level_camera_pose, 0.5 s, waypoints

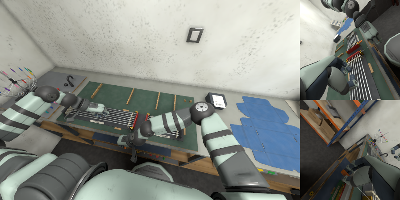R -148 643 154, -1 100 -1, -97 0 23, 8, tips 13 28 105, 20 48 106, 6 49 106, -8 35 50. L -281 535 293, 1 100 -1, -98 1 -21, 3, tips 14 -28 91, 15 -51 92, 5 -37 62, -8 -34 55. Base. Head 12 52. Camera 691, 0 79 62, 100 0 0
R463661289499600499403500523008t500500500i500500500m500500500r500500500 L430634323501600499402501479003t500500500i500500500m500500500r500500500 B500500500 E500500

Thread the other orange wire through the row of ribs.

R464661291499600499403500523000t501508498i499496499m500497499
